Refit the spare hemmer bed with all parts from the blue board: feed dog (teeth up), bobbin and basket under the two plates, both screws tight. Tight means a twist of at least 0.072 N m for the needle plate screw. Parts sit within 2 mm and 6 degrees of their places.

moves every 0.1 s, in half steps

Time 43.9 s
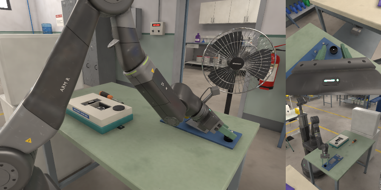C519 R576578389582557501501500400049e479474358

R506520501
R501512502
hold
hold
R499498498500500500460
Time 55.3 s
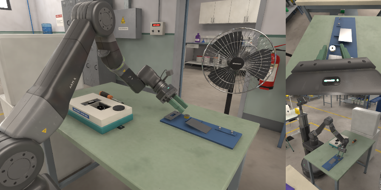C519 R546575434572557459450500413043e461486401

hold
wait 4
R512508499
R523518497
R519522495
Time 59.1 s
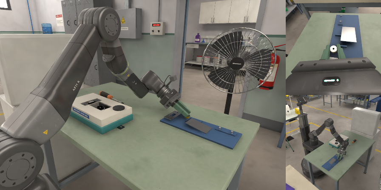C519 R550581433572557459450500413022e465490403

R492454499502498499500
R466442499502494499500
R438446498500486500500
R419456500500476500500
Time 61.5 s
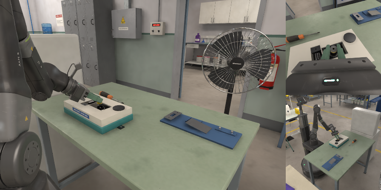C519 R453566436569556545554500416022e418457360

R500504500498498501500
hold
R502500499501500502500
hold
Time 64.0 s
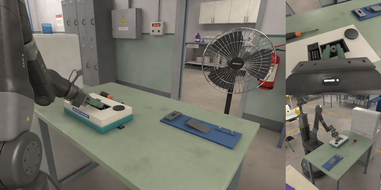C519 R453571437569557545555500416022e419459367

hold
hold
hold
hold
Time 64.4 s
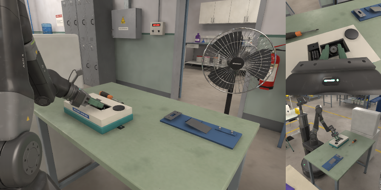C519 R453571437569557545555500416031e418459367

hold
hold
hold
R502476499503500500500
R509456498504500502523
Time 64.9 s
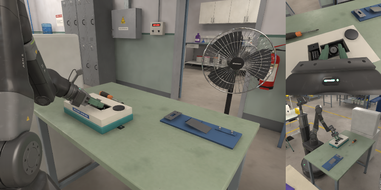C519 R453570437569557545555500416031e419458365

R536454497508504504500
R567464498512508506500
R586480499512504509500
R593494498509498511500
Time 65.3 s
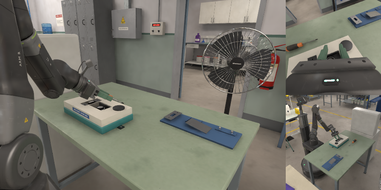C519 R466562437568556547552509415048e423456356

R596502498503496510500
R594506497500494510500
R594510497497492510500
R595510494492492509500
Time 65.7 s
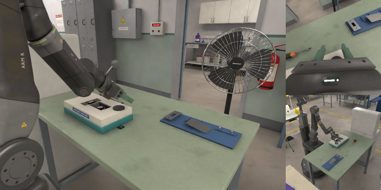C519 R486563436561561551555514418054e432456354

R595510494486488508500
R595510494482484509500
R599514493479482509500
R599514496479478509500
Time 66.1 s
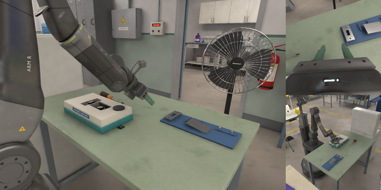C519 R508566435551571548563507423054e442458355

R589514496481476508500
R576514496485480507500
R564514498488486504500
R554514498490492500500
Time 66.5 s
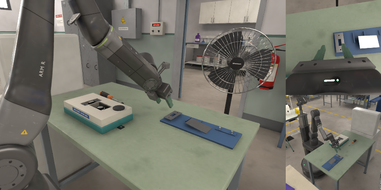C519 R526569434540580546574502432054e455462358

R543516499493496501500
R534520501496498501500
R520520502498500501500
R508520504
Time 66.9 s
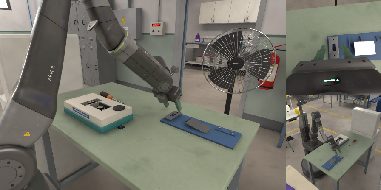C519 R533574434538582543575500434054e462465361

R501510502
hold
hold
hold
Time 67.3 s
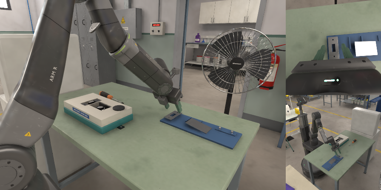C519 R534576435538582543575500434054e463466362

hold
R497498500
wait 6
R500512503
R504526505
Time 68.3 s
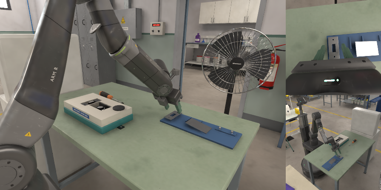C519 R534577435538582543575500434054e464467363

R504530505
R502522503
R500510503
hold
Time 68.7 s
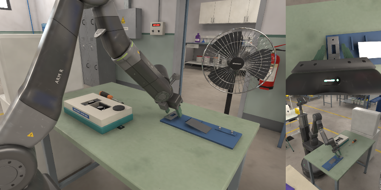C519 R535582436538582543575500434054e467469365

hold
R499500498500500500497
hold
R499498498
R499498498500500500497
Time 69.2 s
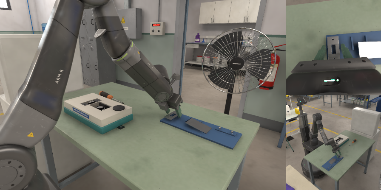C519 R535582436538582543575500434051e467469365

hold
R497498500500500500497
hold
R499498498500500500497
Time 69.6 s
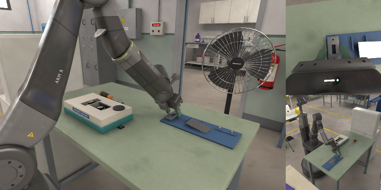C519 R535582436538582543575500434045e467469365

R499498498
R499498498499500498497
hold
R497498500500500500497
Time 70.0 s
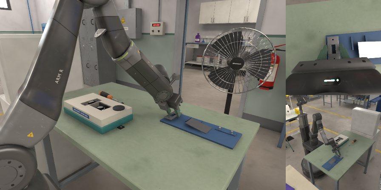C519 R535582436538582543575500434040e467469365

hold
hold
R499498498
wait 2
R497472500502500499500
R491444502503500498500
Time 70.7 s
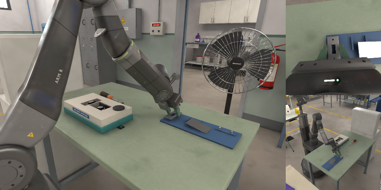C519 R535580436538582543575500434039e466468364

R467428506511500494500
R439430510515500493500
R416444513517506492500
R402460514515512490500
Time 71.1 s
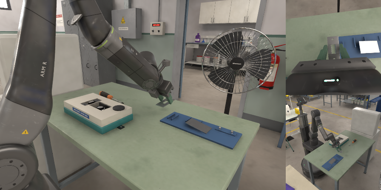C519 R523566438543575550574503433039e452461359

R394474515514512492500
R393478516512512493500
R397484515512510493500
R402486514512506493500
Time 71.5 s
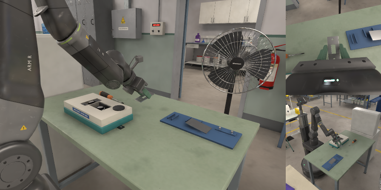C519 R500561442552567553568505427039e437457355

R410486515508502494500
R417488512502500496500
R423492510496498498500
R431492509493498498500
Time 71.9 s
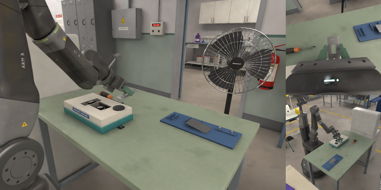C519 R482559445555564554567504426039e429456354

R434494506490496500500
R434494506487496503500
R433494505487498506500
R431498506485498510500
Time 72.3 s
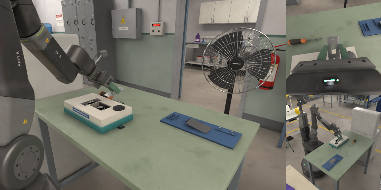C519 R467557446552570549569499428039e424456352

R431502506483496514500
R430504505482496516500
R427508504482496519500
R425516505482494522500
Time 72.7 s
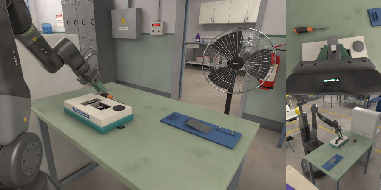C519 R451558448542581541572498430039e420456352

R437526504482492516500
R456532502485494510500
R477534500489496506500
R492530499494498502500
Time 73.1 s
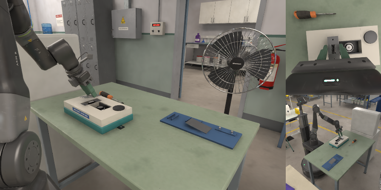C519 R440565449533589533575496434039e418457358

R500516497
hold
R502498499500500500500
hold
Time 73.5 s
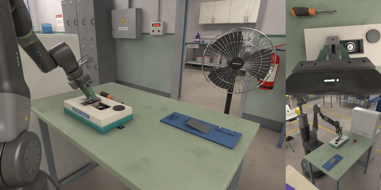C519 R440567449533589532575496434039e418457360

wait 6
R502500496
hold
hold
hold
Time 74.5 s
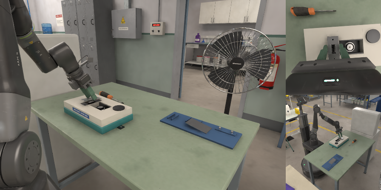C519 R440568448533589532575495434039e418457360

R502504499
R502508496498500501500
R500510497
R502508499
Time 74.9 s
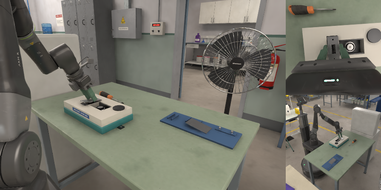C519 R441569448533589531575495434039e418457361

R502504499502500499500
R503502500503500498500
R503502500506500495500
R503504500508500494500
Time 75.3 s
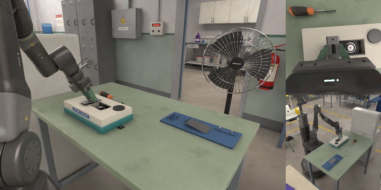C519 R441570448535588533575495434039e418457361

R500502500
R500500500502500499500
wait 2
R500500497500500500506
hold
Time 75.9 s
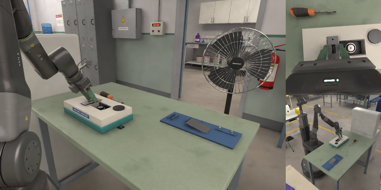C519 R441570449536586535575495434039e417457362

hold
hold
hold
hold
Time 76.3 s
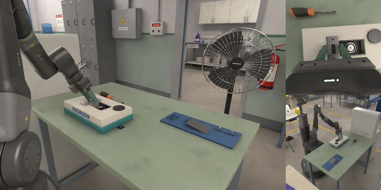C519 R441570448536586535575495434045e417457361

hold
R498500501504500505500
R497502502506500508500
R497502502
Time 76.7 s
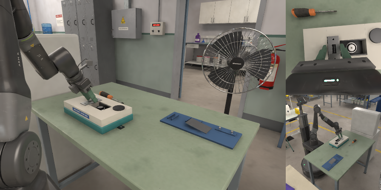C519 R441571449533587537575500434045e418457361

R497500502
hold
hold
R500500500
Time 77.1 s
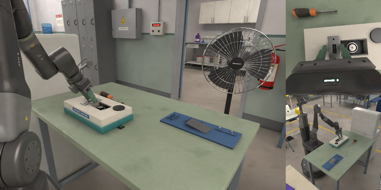C519 R440571449533587537575500434045e418457361

hold
hold
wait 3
R500500500
R498500501
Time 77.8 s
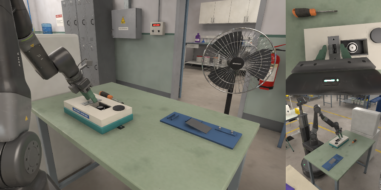C519 R440571449533587537575500434045e418457361

hold
hold
hold
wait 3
R508476497506502501500
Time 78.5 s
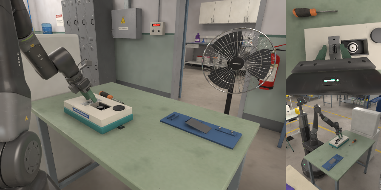C519 R440571449533587537575500434045e418457361

R522454493511504501540
R551454480511506501540
R579468471511508501540
R595484466512508499540
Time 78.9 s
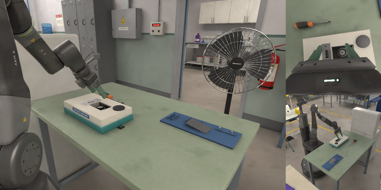C519 R450562446534584543572506431078e421455351

R600494462510504497521
R601500463509502498500
R601504463509504498500
R601506463509504495500
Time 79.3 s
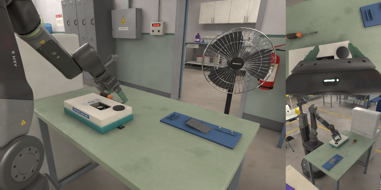C519 R475562437537579549570511429099e424455347

R601506463509504495500
R601508463508502497500
R602506465509502495500
R604504464509502493500
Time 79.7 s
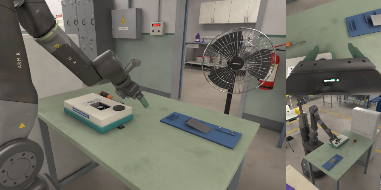C519 R494564430539575553569513429099e430456350

R606504463509502493500
R604502464511502491500
R602500465510500490500
R600500465509500488500
